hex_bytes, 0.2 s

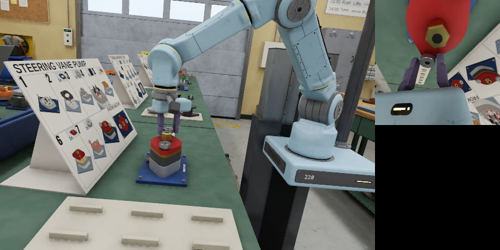R -51 212 663, 0 100 0, -84 0 -54, 37. Camera 312, 3 28 96, 100 -9 0

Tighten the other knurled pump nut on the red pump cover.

85D7F07FD7FA8172907CA
